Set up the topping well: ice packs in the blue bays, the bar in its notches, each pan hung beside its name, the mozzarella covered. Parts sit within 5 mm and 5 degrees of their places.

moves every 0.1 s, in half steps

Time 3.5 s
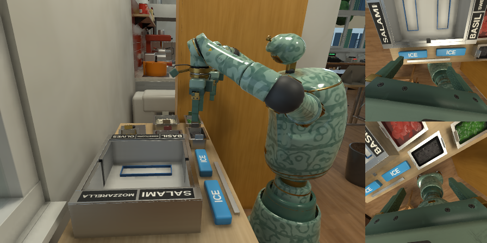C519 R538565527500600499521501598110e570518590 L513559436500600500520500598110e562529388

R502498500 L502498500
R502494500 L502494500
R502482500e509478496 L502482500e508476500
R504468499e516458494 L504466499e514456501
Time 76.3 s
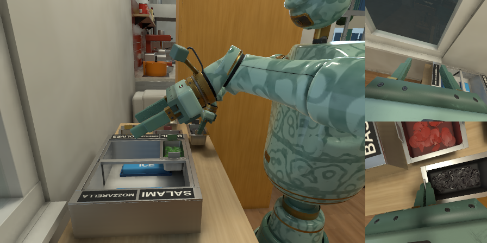C519 R522607516466594497494501600003e588528562 L476539356414550491489500599072e557513297

R501400502
R500392500502500500500
R498394500
R498402501
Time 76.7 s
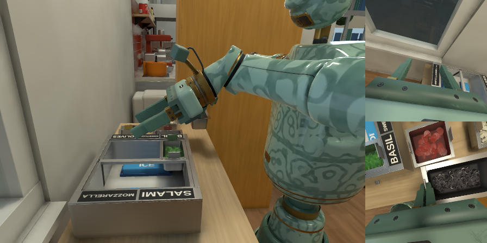C519 R522585516466594497495501600003e594523564 L476539356414550491489500599072e557513297

R498410501
R498430500
R500452500
R500474500
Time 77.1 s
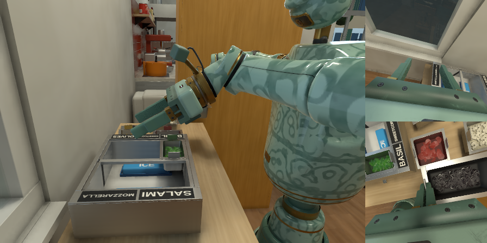C519 R522573516466594497494501600003e596521564 L476539356414550491489500599072e557513297

hold
hold
R500498500504500501500
hold
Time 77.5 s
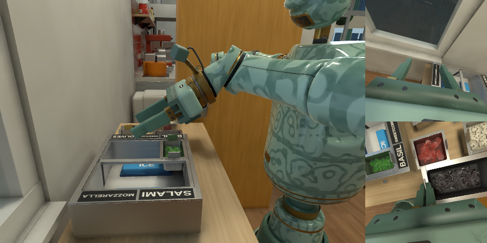C519 R522572516466594497494501600003e596521564 L476539356414550491489500599072e557513297

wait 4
R502498500
hold
hold
R502496500504500501500
hold
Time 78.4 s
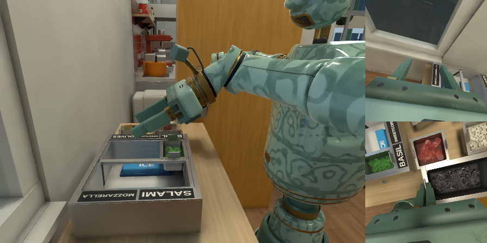C519 R522572516466594498494500600003e595521564 L476539356414550491489500599072e557513297

hold
B501501502
B502503505
R500498500 B503504507
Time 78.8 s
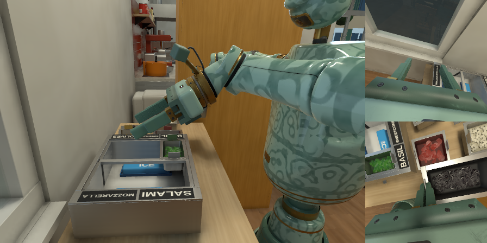C519 R520572514466594497493500600003e594521563 L476539354414550490488500599072e558513296

B504505509
B505506511
B506506512
B506507513
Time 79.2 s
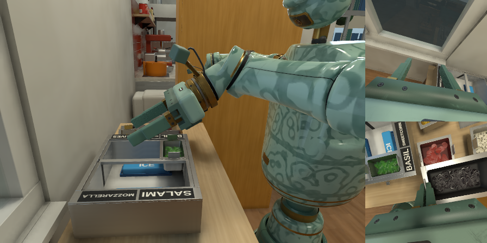C519 R515572509466594496489500599003e587521560 L476539347414550487485500599072e560513292

B506508513
B506508513
B506507514
B506507513
